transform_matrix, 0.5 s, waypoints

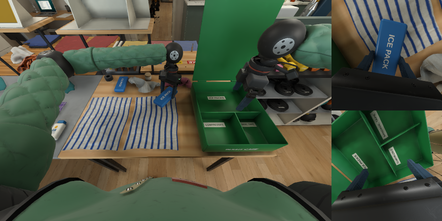R 459 -300 182, 0 0 -100, -97 25 0, 110. L 594 -12 69, -25 12 -96, 62 78 -7, 67. Base. Head 0 52. Camera 136 -3 509, 61 0 -79, 0 -100 0
right matrix: -0.255 -0.967 0.000 0.459 -0.967 0.255 0.000 -0.300 0.000 0.000 -1.000 0.182; gripper: 0.110
left matrix: -0.744 0.618 -0.253 0.594 0.611 0.783 0.115 -0.012 0.270 -0.069 -0.961 0.069; gripper: 0.067
base: 0.000 0.000 0.000
head: 0.002 0.906

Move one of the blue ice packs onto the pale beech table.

right matrix: -0.255 -0.967 0.000 0.459 -0.967 0.255 0.000 -0.299 0.000 0.000 -1.000 0.183
left matrix: -0.286 0.944 -0.163 0.530 0.910 0.321 0.261 0.030 0.299 -0.074 -0.951 0.065; gripper: 0.062
head: 0.000 0.905
